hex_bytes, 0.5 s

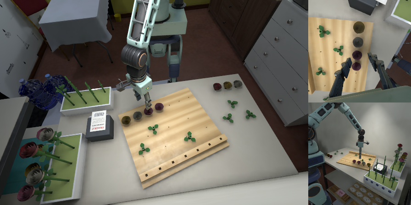R -83 600 384, -1 100 1, -69 -1 73, 62. Base. Camera 1524, -4 85 53, 100 5 0

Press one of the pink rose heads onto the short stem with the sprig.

7887549E18008008008C5800800800
